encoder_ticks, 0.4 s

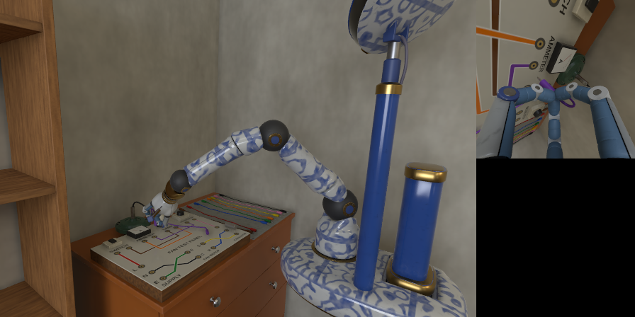R joints -48 42 -16 86 -46 30 84, 652 293 1020, 69 -12 -72, 71 -11 70, 2, tips 0 -9 130, 8 2 133, -9 2 133. Torso joints 573. Base. Camera -158 940 1439, 55 -81 -18, -82 -57 4
1497,2525,1864,3023,1528,2394,3005,2,0,-9,130,8,2,133,-9,2,133,573,0,0,2048

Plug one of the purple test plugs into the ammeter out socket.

1487,2559,1840,3015,1511,2364,3042,0,0,-8,130,-1,-1,127,1,-1,127,573,0,0,2048
